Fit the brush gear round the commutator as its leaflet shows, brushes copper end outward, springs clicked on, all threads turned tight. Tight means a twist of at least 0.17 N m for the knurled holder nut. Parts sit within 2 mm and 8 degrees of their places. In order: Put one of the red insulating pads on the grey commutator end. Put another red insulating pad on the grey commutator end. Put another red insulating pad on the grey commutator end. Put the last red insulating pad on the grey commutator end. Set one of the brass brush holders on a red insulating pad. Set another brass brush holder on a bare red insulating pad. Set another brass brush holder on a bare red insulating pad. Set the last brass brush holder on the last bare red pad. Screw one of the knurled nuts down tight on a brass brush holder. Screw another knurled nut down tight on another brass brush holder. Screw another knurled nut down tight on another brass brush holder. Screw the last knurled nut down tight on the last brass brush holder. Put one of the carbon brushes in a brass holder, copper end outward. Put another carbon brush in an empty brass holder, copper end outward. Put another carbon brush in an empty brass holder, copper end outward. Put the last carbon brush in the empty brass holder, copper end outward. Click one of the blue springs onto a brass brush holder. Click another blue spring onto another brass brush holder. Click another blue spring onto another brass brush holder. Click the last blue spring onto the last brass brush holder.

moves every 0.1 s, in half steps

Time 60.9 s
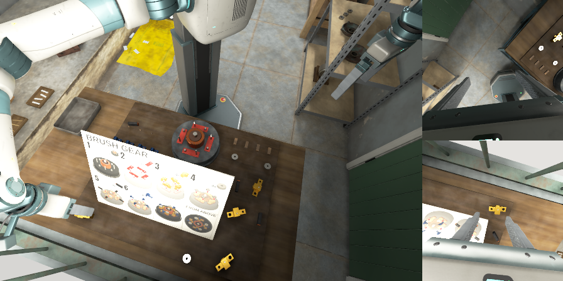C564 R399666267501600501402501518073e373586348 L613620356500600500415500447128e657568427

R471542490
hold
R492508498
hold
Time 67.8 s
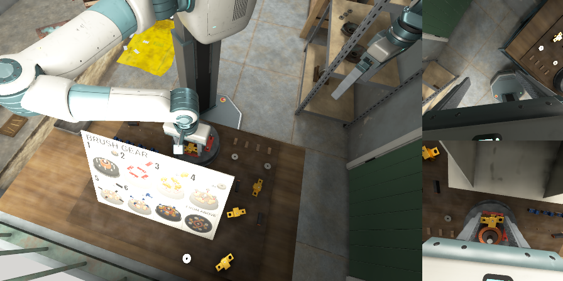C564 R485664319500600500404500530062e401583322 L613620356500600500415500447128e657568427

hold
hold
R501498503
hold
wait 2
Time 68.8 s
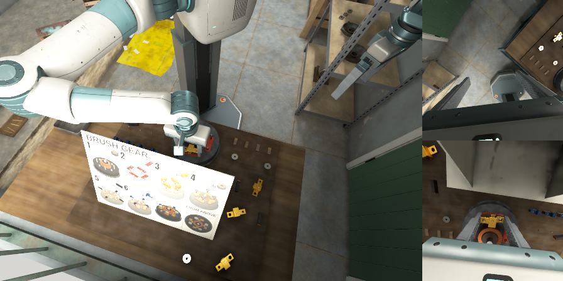C564 R485667319500600500404500530062e401584321 L613620356500600500415500447128e657568427

R501518503e505502494
R501512503e504500495
Re506500496
hold
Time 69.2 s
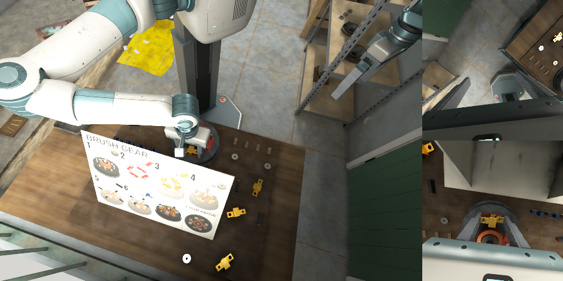C564 R485669319500600500404500530062e401585321 L613620356500600500415500447128e657568427

hold
hold
R501498503500500500510
hold
hold
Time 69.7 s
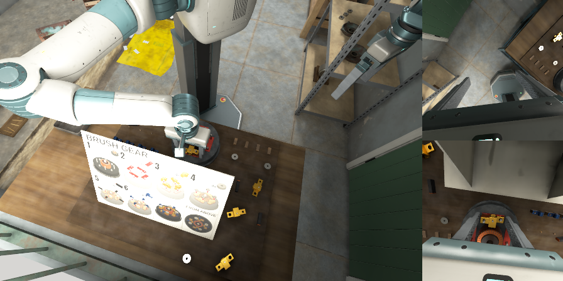C564 R485669319500600500404500530072e401585321 L613620356500600500415500447128e657568427

hold
R499494502
R499478502
R499456502
R500432504
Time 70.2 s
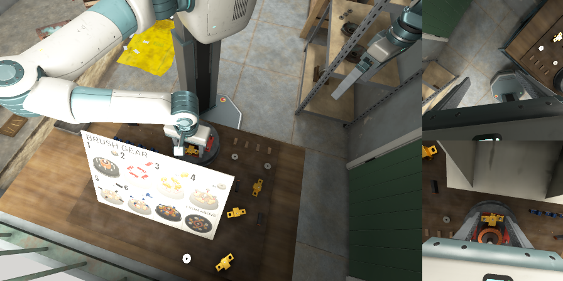C564 R485665319500600500404500530072e401584321 L613620356500600500415500447128e657568427

R505418507
R533424523e534464481
R562438541e563466462
R579458552e588468452
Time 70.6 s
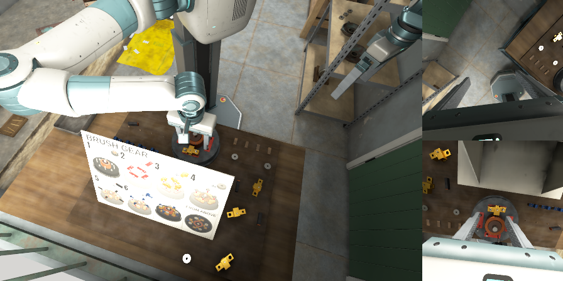C564 R489654321500600500404500530072e404579319 L612620356500600500415500447128e657568427

R579472552e592474453
R564482542
R544488533
R523492520
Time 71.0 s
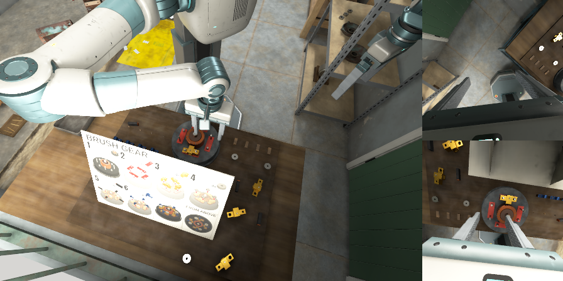C564 R501651329500600500405500530072e417575313 L613620356500600500415500447128e657568427

hold
hold
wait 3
R499500502
hold
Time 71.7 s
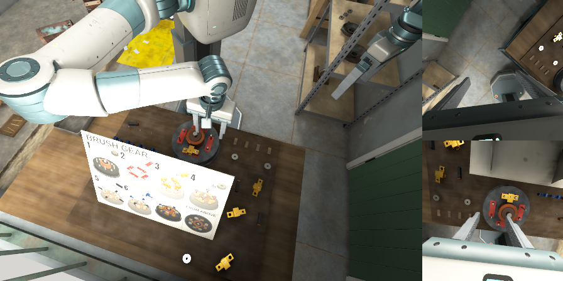C564 R502650329500600500404500530072e419575312 L613620356500600500415500447128e657568427

hold
hold
L493498514500482500500
L484498528500458500500
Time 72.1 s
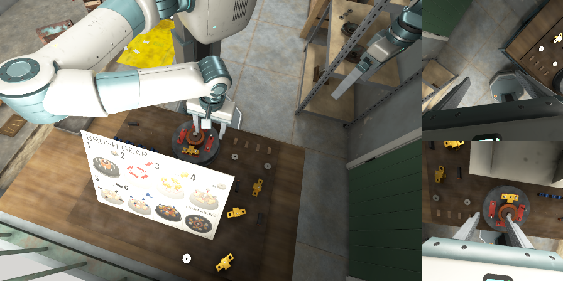C564 R501651329500600500404500530072e419575312 L612620357500600500418500443128e657568427

L473498547500428500500
L464498560500408500500
L462498564500404500500
L465500559500412500500e509482527
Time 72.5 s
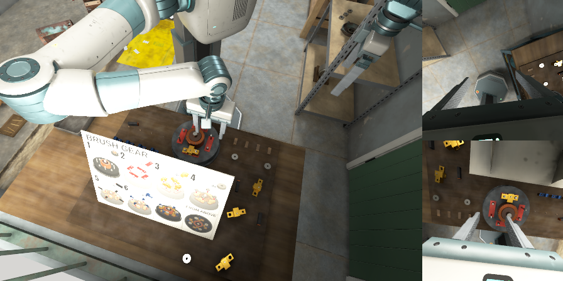C564 R501651329500600500404500530072e419575312 L607620366500600500455500410128e658566431

L474500545499430502500
L482498533499450502500
L489498519502472501500
L495498511
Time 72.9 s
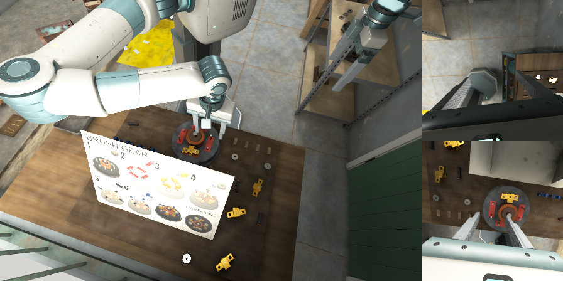C564 R501651329500600500404500530072e419575312 L604620370500600499481499402128e659563434

L497498505500496500500
hold
hold
hold
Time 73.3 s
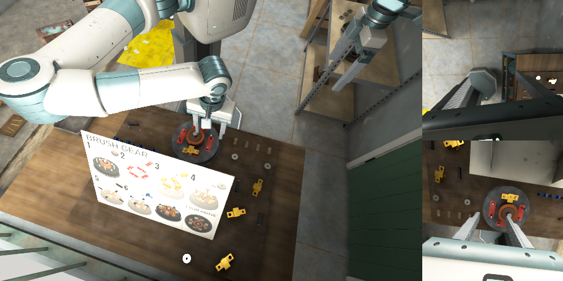C564 R501651329500600500404500530072e419575312 L604620371500600500483500401128e659563434

B500501498
B500502492
L499500502 B501503484
B502505475
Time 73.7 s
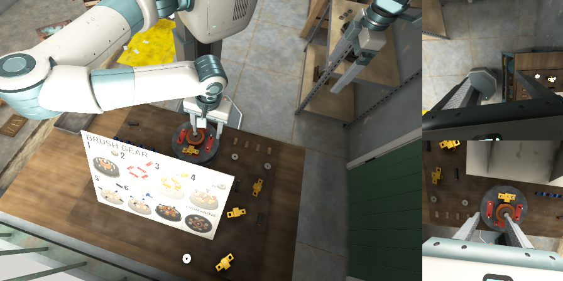C564 R498651330500600500405500533072e416575315 L602620368500600499480499402128e659563431

B503508467
B503510459
B503511451
B504512444
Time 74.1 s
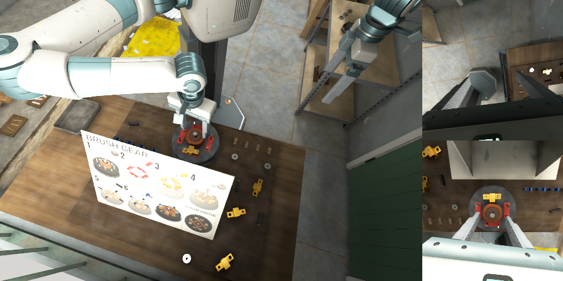C564 R486651332500600500410500545072e404575326 L594620357500600500467500405128e659563414

B505514437
B505515432
B505516427
B506517423
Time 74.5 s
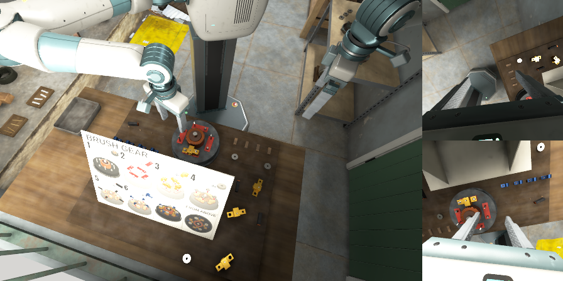C564 R468651339500600500421500562072e387575350 L578620341500600500449500414128e654563385

B506518419
B506518417
B507518416
B507518416
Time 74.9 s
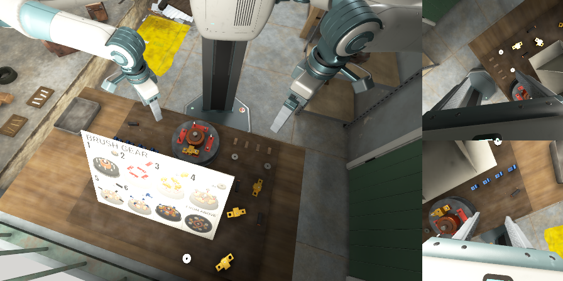C564 R450651351500600500436500577072e372575382 L558620329500600500432500427128e639563352

B507518416
B506518417
R501498503 B506518420
B506517423
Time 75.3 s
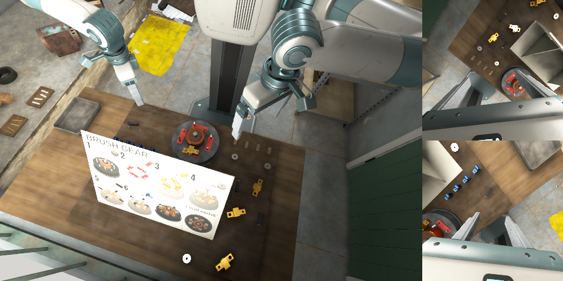C564 R434651368500600500457500590072e365575417 L533620321500600500416500446128e618563323

B506516427
B505515432
B504514439
B504512445
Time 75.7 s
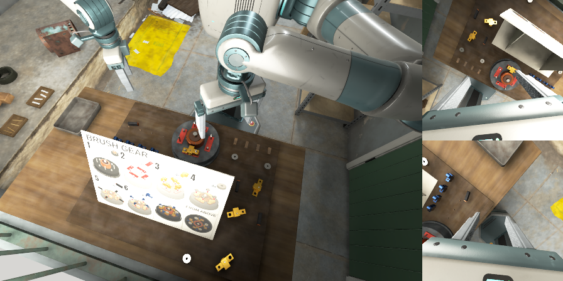C564 R423651386500600500478500598072e367575447 L510620318500600500406500466128e595563303

B503510452
B503509459
B502508467
B502506475
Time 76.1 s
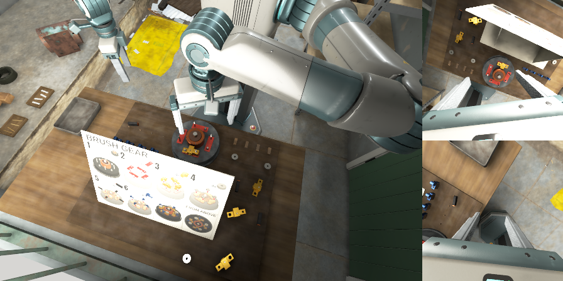C564 R419651397500600500489500599072e370575465 L497620319500600500403500477128e579563294

B501503485
B500501493
hold
hold
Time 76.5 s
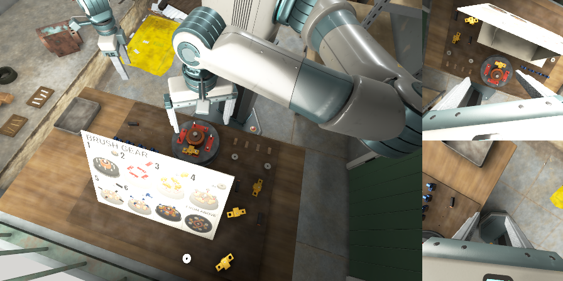C564 R418651399500600500491500600072e372575469 L495620320500600500402500479128e575563292

hold
hold
L519506494500498500460
L540512486500498500460
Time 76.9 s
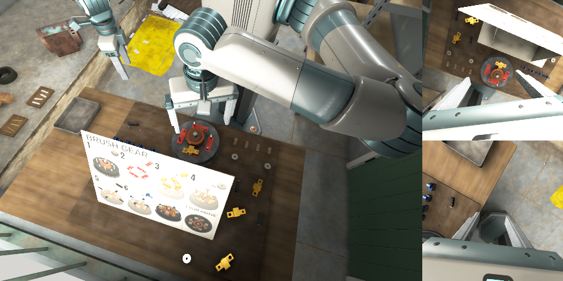C564 R418651399500600500491500600072e372575469 L496621319500600500402500478113e575564292

L576524472500494500460
L605532458500492500474
L625540445500490500500
L633544436500488500500e650540522
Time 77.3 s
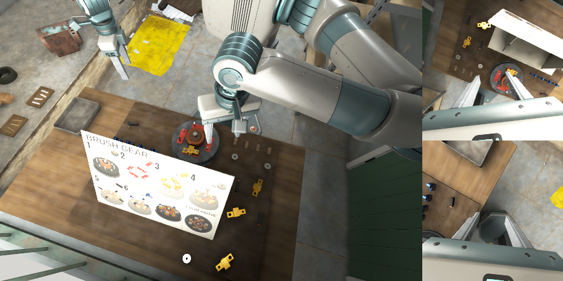C564 R419651399500600500491500600072e372575469 L513626312499600500403499474072e592569293

L633544427500484500500
L629544418500482500500
L614542402501480498500
L595544386499478497500
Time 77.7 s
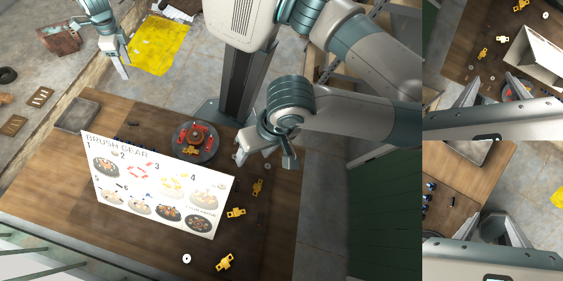C564 R419650399500600500491500600072e372575469 L534634297499600500407499464072e617576299

L562546372499476497500
L527550362498476499500e504520500
L490554360498478499500e464516483
L465558361498482499500e430512470
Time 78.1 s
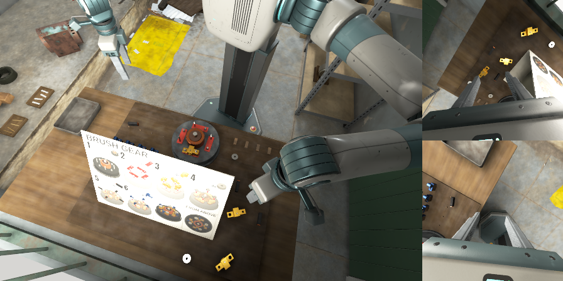C564 R419650398500600500491500600072e372574469 L538643274499600501412500452072e621580300

L445564366498486499500
L436566371496488500500
L429570376496492500500
L429574381496494500500
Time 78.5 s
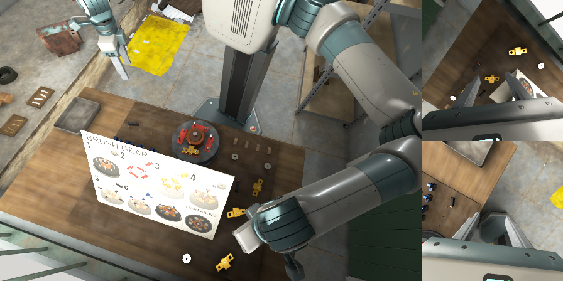C564 R419650398500600500491500600072e372576469 L528655253500600501416501446072e605584294

L431576391
L435572400
L443564417
L453552433
